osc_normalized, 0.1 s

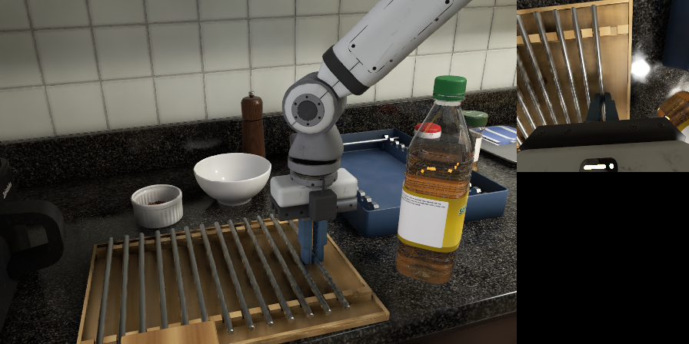R 413 478 935, 0 0 -100, -3 -100 0, 7. Base. Camera -90 693 1294, 89 -24 -39, -28 -96 -3

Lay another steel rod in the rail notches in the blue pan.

[0.000, 0.000, 0.000, 0.000, 0.000, 0.000, 1.00, 0.000, 0.000, 0.000]
